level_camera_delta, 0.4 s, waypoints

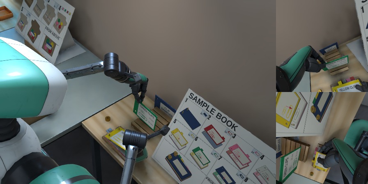R 27 945 757, -20 45 87, 30 87 -39, 15, tips 15 31 124, 21 62 125, 4 61 125, -12 59 122, -27 63 109. L 42 859 893, 11 98 -14, -69 -2 -72, 0, tips 15 -40 125, 16 -52 126, 6 -45 64, -10 -42 57, -22 -41 52. Base. Camera 1000, 3 68 74, 100 -4 0

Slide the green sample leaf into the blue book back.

R518504480501499499502t500499500i500501500m500501500r500505500l500503500 L490498496486504515500t502490497i501508498m500500500r500501501l501501501 B500500500
